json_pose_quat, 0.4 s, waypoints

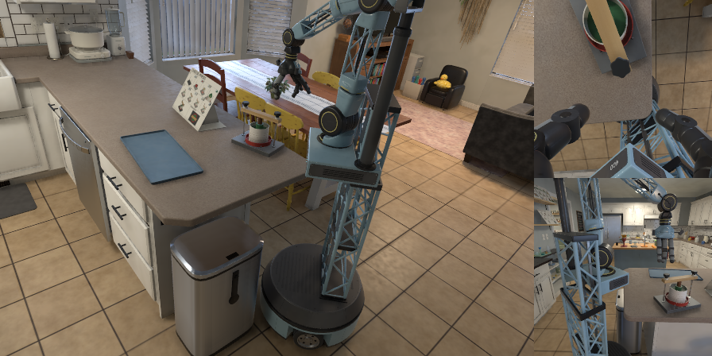R 317 -245 347, 1 -1 -100, -77 -64 0, 79, tips 0 -52 176, 30 122 159, 0 50 178, -30 124 157. Base. Camera 248 1515 923, 6 -85 -52, -99 -13 10
{"arm": {"position": [0.317, -0.245, 0.347], "rotation": [0.004, 0.906, -0.423, 0.006], "gripper": 0.079, "thumb": [0.000, -0.052, 0.176], "index": [0.030, 0.122, 0.159], "middle": [0.000, 0.050, 0.178], "ring": [-0.030, 0.124, 0.157]}, "base": [0.000, 0.000, 0.000]}

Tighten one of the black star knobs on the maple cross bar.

{"done": true}
